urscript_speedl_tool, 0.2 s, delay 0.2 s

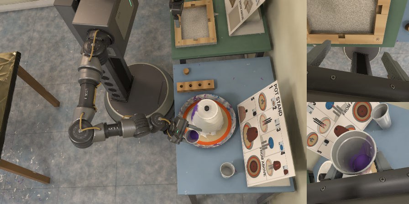R -21 1348 422, 81 57 -14, -44 43 -79, 53. L -71 1335 1090, 0 100 0, -21 0 -98, 110. Camera 1549, -14 90 40, 99 16 0

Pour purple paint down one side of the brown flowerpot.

speedl(in_tool([-0.016, 0.206, 0.115, -0.53, 0.15, -0.29]), a=5) # right
rq_move(142) # right
speedl(in_tool([0.000, 0.000, 0.000, 0.00, 0.00, 0.00]), a=5) # left
rq_move(0) # left
